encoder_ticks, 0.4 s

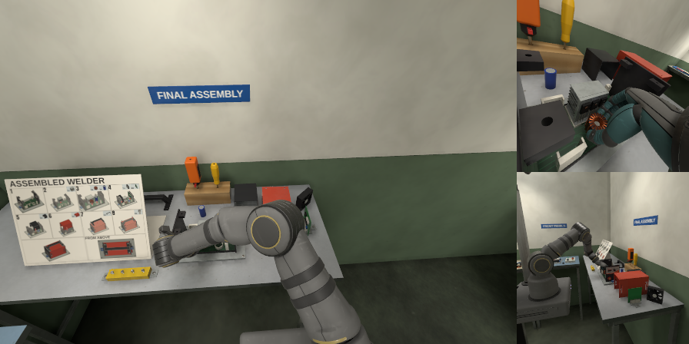R joints -22 54 43 92 -85 77 166, 454 313 53, 35 19 -92, 52 -85 2, 28, tips 14 17 104, 17 58 105, 4 57 105. Torso joints 580. Base. Camera 25 154 713, 77 -5 -64, -7 -100 0
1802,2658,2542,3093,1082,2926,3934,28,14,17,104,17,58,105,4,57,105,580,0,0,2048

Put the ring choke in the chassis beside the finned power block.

1794,2674,2531,3089,1073,2918,3946,13,15,34,100,17,46,102,3,53,104,580,0,0,2048
